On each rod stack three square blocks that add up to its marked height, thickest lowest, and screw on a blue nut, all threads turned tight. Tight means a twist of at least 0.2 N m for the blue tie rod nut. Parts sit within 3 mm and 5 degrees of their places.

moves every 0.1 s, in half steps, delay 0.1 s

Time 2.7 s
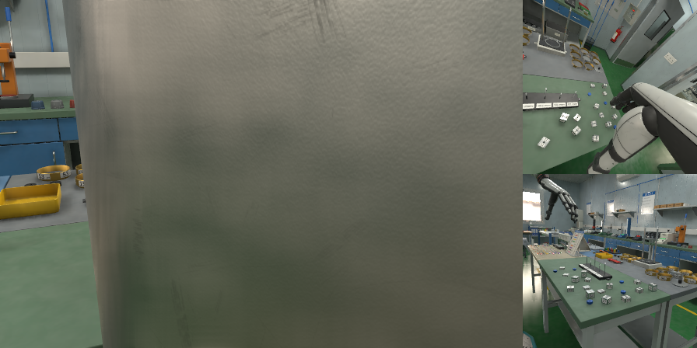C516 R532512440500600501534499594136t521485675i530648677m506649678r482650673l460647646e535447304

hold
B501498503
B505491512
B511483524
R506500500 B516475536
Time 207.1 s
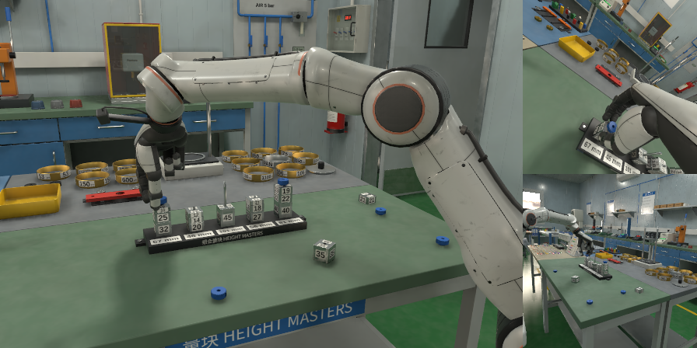C516 R443579478500600501463499593030t523543676i534590678m510599680r486556589l469557579e549517397

R526500534498500500500i498493499r500501502l500500502
R475500534i498492499m500499500l500500502
R437500510i499498500m501501500r500500501
R429500477i499500500r500500502l501499502
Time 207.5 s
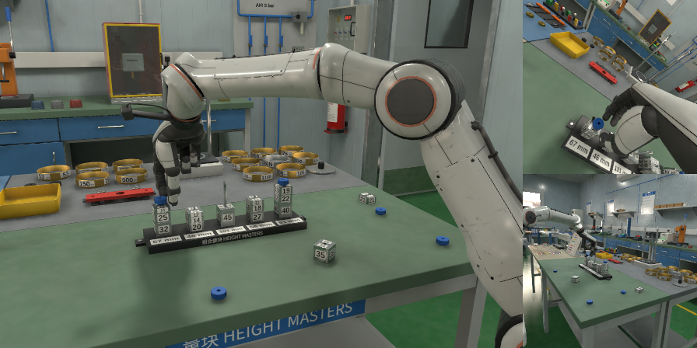C516 R446579485500600499463501593027t520541677i534590678m509589677r486557592l469557582e548520400

R451498450t507505500i500501500m500501500
R490498447t507510499
R532494472t501502500l500499501
R558494508
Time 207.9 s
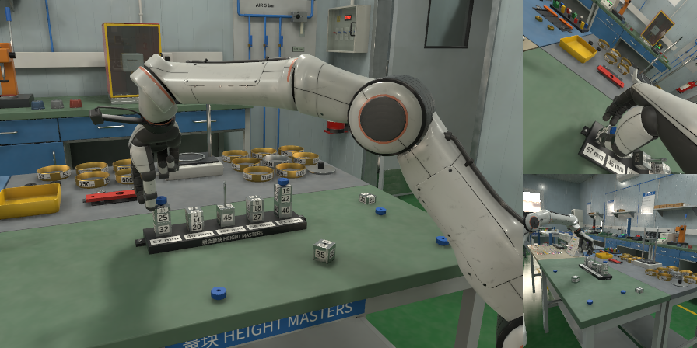C516 R439579476500600500463500593028t522543677i533590678m509594679r486557594l470556583e547518397

R572498527
R566498527m499489497
R526500532i498492498m500496499
R474500534i499492498m500499500
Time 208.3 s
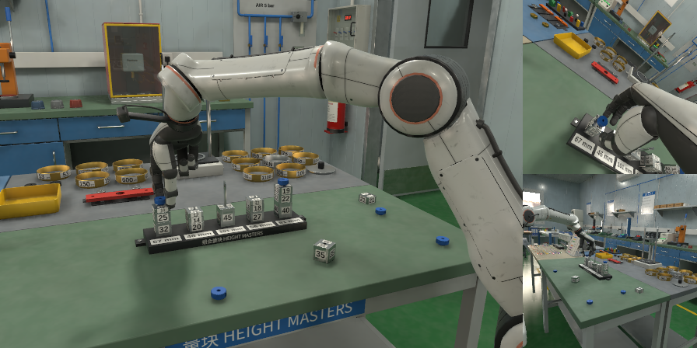C516 R451579481500600500463500593028t522543677i534593679m509589677r486557594l469555584e554515397

R439500512i500498500m500502501
R431500477i500501501
R451498450
R488498447t508510499i500501500
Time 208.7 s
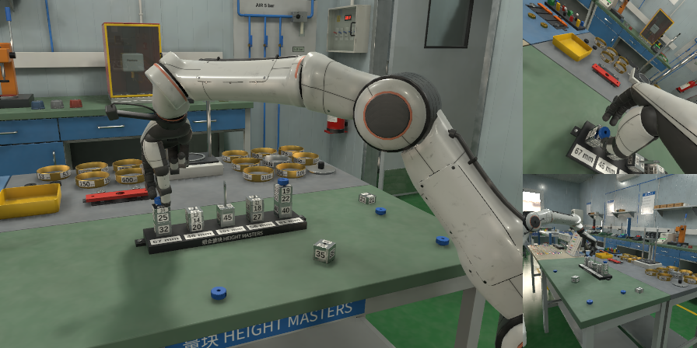C516 R439579481500600499463501593031t519538677i534590678m509591678r486557594l469555584e544522400

R532494474t502503500l501500501
R556494508t500500499
R570498525t499499500m499493498
R568498527m499490496
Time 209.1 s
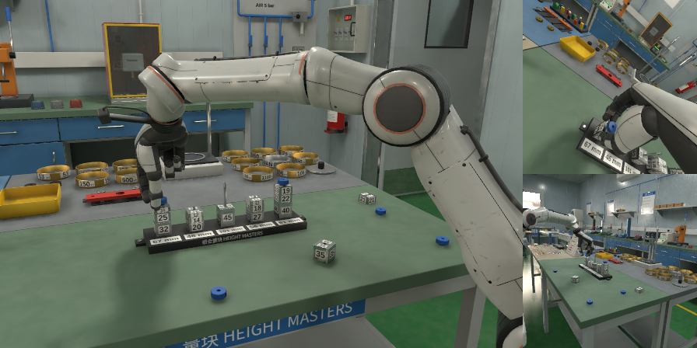C516 R443579478500600501463499593030t522543677i534591678m510599681r486557594l470555585e550517397

R528500534i498493498
R474500534i499492498m500499500
R437502510i500498500m500501501
R431500477i500500501
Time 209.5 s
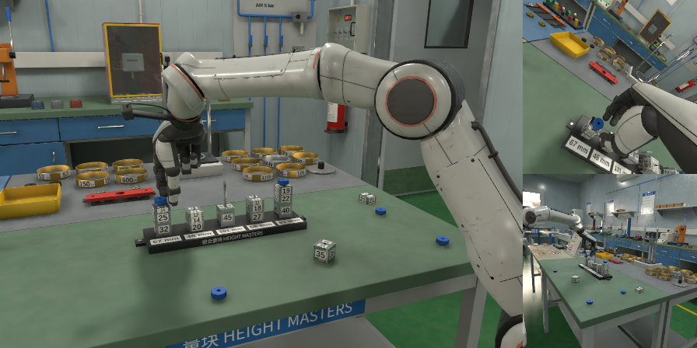C516 R448579485500600500463500593026t522542677i533590678m509589677r486557594l470555585e551517399

R453498451m500501500
R490498447t507510499
R532494474t501503499
R556494508t500501500
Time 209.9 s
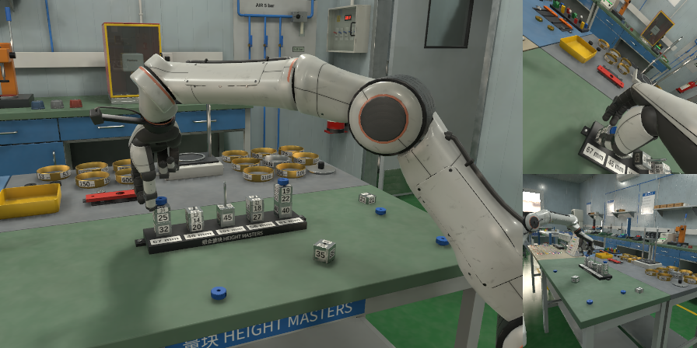C516 R438580477501600500463500593027t522542677i533590679m509591678r486557594l470555585e545520398

R570498525t499499500m499493498
R566498527m499490497
R528500534i498493498
R475500534i499492497m500499500
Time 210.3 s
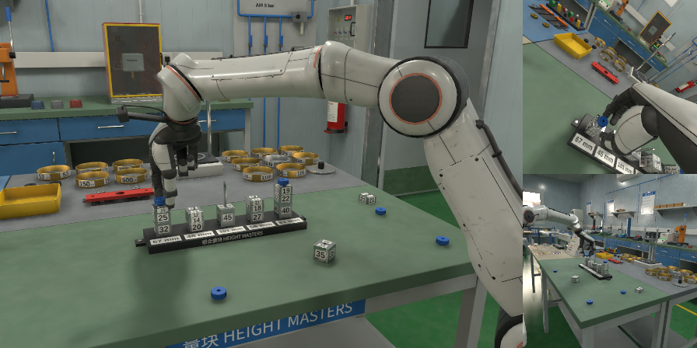C516 R451579482500600500463500593028t522543677i534593679m509590677r486557594l470555585e554515397

R437500510i500498499m500501501
R429500477i500501500
R451498450m500501500
R490498447t507510499
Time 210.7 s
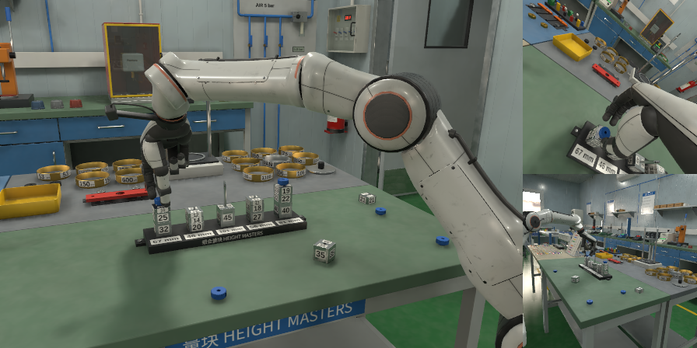C516 R439579481500600499463501593031t519538677i533590678m509590678r486557594l470555585e544522400

R532494474t502502500
R556494508t500501500
R572498525t499499500m499493498
R566498527m499489497
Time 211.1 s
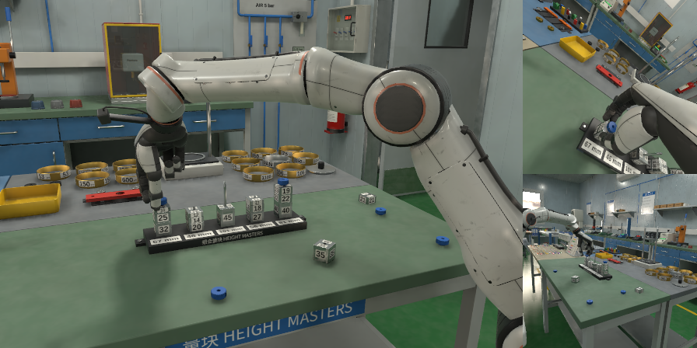C516 R443579478500600501463499593031t522543677i533591678m510599680r486557594l470555585e550517396

R526500534i499492499
R475500534i499491499m500499500
R439500510i500498500m500502501
R429500479
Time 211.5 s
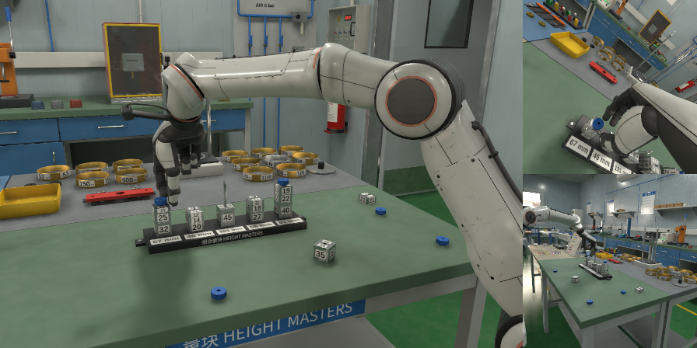C516 R448579484500600500463500593026t521542677i534590678m509589677r486557594l470555585e551517399

R453498451i500501500m500501500
R490498447t507510499i500501500
R532494474t502503500
R556494508t500501500
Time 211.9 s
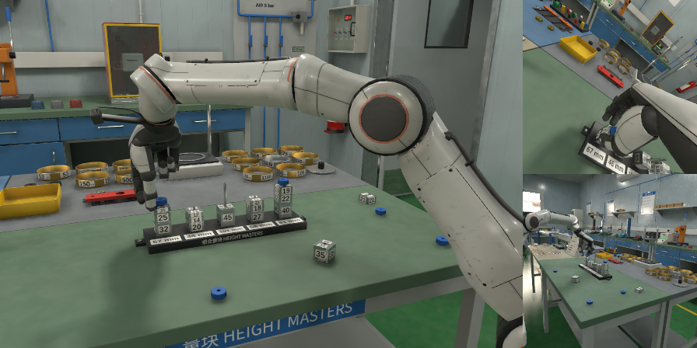C516 R439579476500600500463500593028t522543677i534590678m509594679r486557594l470555585e547518397

R572498525t499499500
R571500523m499489497
R547500513m500496499
R518498503i498491498m500499500
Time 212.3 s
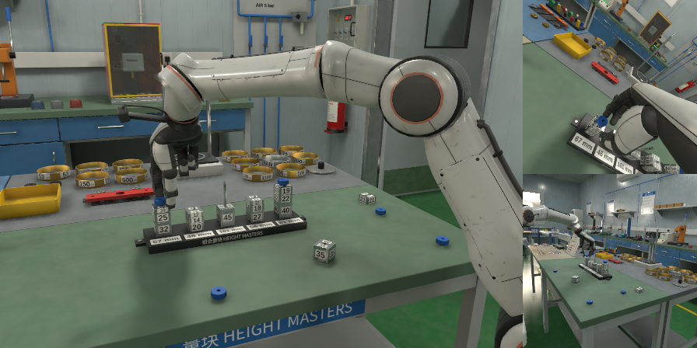C516 R450579480500600500463500593030t522543677i535598680m509590678r486557594l470555585e555514396

R504498500i499495499m500502500
hold
Ri500497499
hold
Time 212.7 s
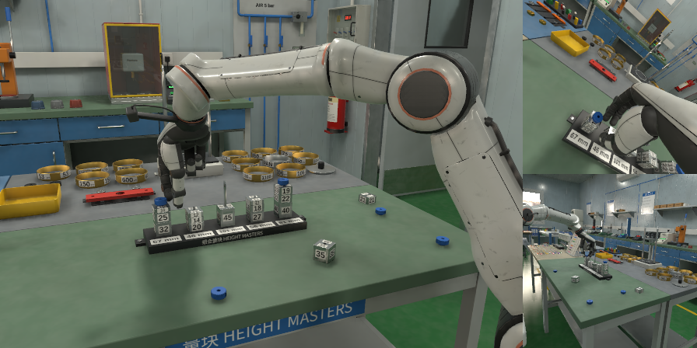C516 R452579481500600500463500593026t521542677i533589678m509591678r486557594l470555585e556513396

R491498509i500499500
R470498528i500501500
R446500522
R428500493i501502500
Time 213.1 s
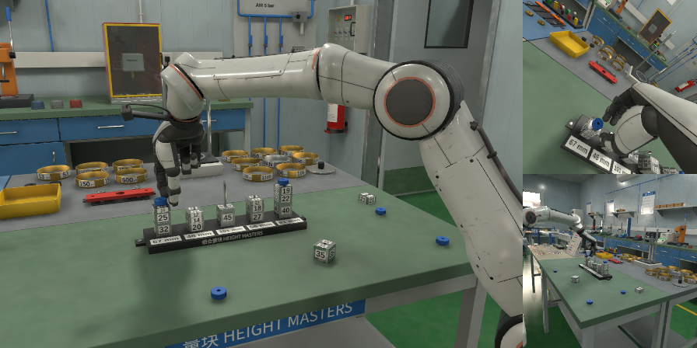C516 R446579485501600499463501593027t520541677i533588677m509591678r486557594l470555585e549519400

R439496462i501502501
R468496442t509509499
R513496459t504505499
R547494493t501501500
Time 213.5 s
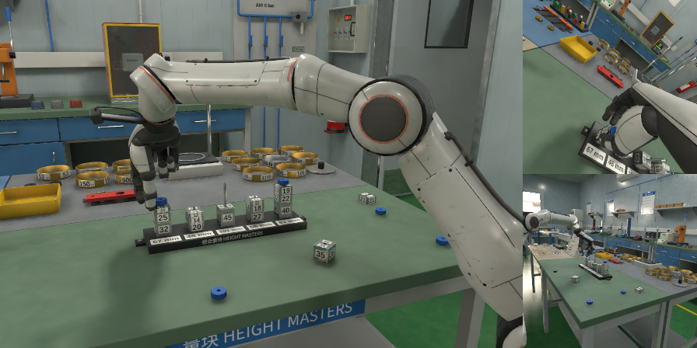C516 R439579476500600500463500593029t522542677i534591678m509594678r486557594l470555585e546519397

R565496521t499500500
R574498525m499490498
R548498527m499492498
R501500536i497490498m500498500
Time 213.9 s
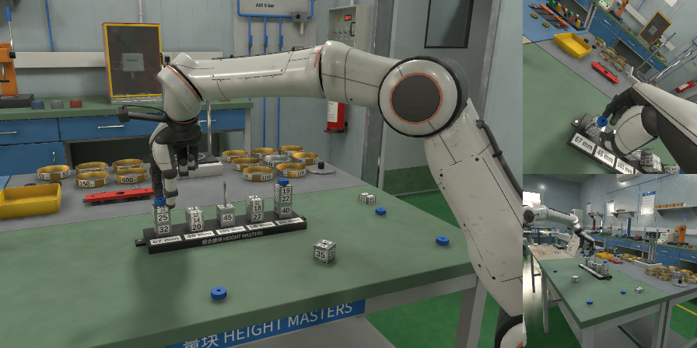C516 R450579481500600500463500593030t521542677i535597680m509590678r486557594l470555585e554515396

R454500525i498494498m500501500
R428502495i499499499
R440498464t502501500i500501500
R468500444t510509499
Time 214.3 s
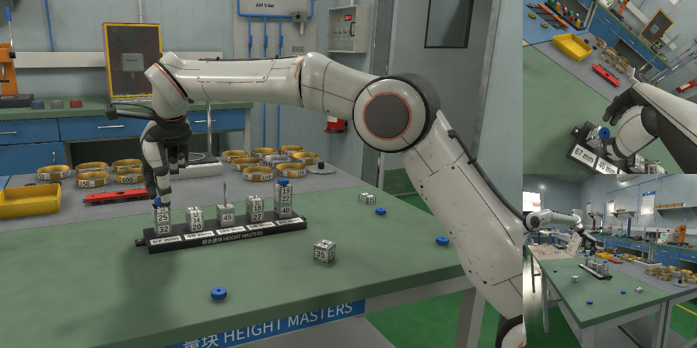C516 R439579481501600499463501593031t518538677i533589677m509590678r486557594l470555585e544522400

R511496459
R547494493t501501500
R567496519t499500500
R576498525m499491497
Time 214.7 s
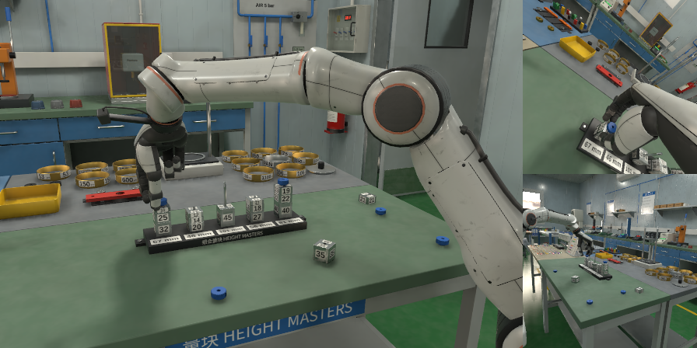C516 R445579478500600500463500593032t522542676i534594679m509596679r486557594l470555585e551516396

R548498529m499492497
R501500538i498490498m500498500
R454500525m500501501
R430500495i500499500
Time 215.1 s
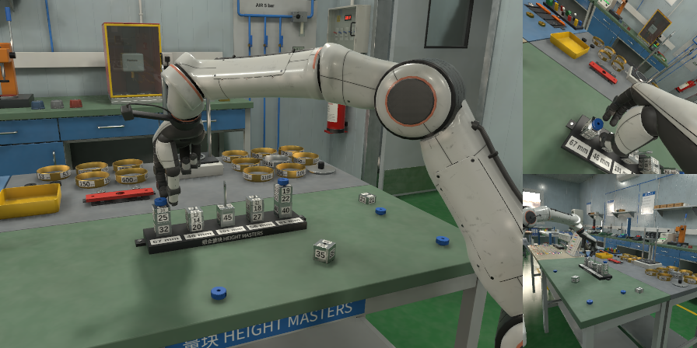C516 R448579485500600500463500593026t521543676i533590678m509589677r486557594l470555585e553516398

R438498464i500501500
R466500441t511507500
R511500459t507506500
R547492491t501501500
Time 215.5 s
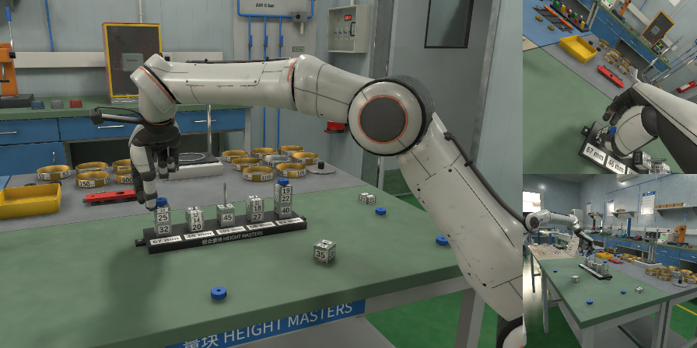C516 R439579476500600500463500593028t522542677i533590678m509593679r486557594l470555585e546520397

R567494519
R578498530m498490497
R548498524m499490497
R497500516i498490498m500498499
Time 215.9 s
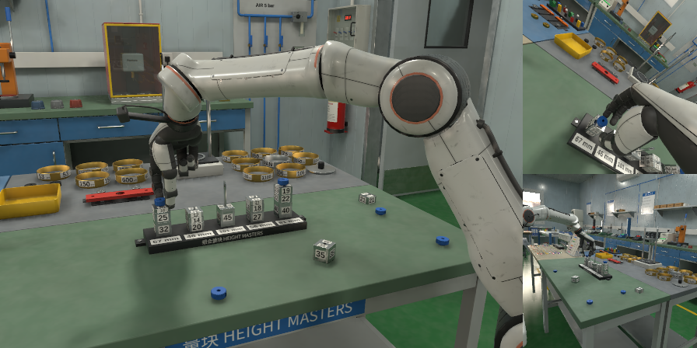C516 R451579481499600500463500593028t522542677i534594678m509589678r486557594l470555585e555514396

R464500503i499493499m500501500
R466502494504500500500
R483498491i500497500
R494494494504500502500i501501500
